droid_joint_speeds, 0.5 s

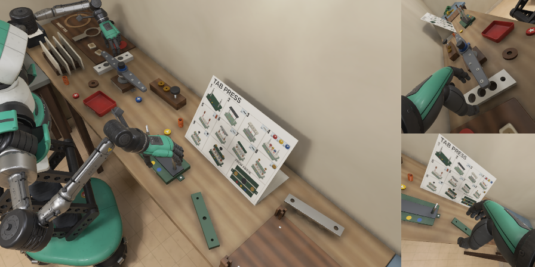R joints 130 95 -96 115 86 -81 21, 439 -417 257, 0 0 -100, 100 -1 0, 63, tips 15 8 124, 21 85 125, 4 86 125, -12 86 122, -28 88 109. L joints 101 79 -98 73 129 -81 -85, 465 461 88, 0 0 -100, -27 96 0, 70, tips 15 -5 124, 24 -89 126, 6 -89 125, -10 -40 66, -22 -39 60. Torso joints 245. Base. Camera 309 -985 1064, 27 59 -77, 91 -41 0

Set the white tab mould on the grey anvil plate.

[0.00, 0.00, 0.00, 0.00, 0.00, 0.00, 0.00, 0.35, 0.000, 0.000, 0.000, 0.000, 0.000, 0.000, 0.000, 0.000, 0.000, 0.000, 0.000, 0.000, 0.000, 0.000, 0.000, -0.17, -0.04, -0.03, -0.01, 0.05, 0.18, -0.10, 0.27, 0.000, 0.000, 0.000, 0.000, 0.000, 0.000, 0.000, 0.000, 0.000, 0.000, 0.000, 0.000, 0.000, 0.000, 0.000, 0.000, 0.000, 0.000, 0.000]
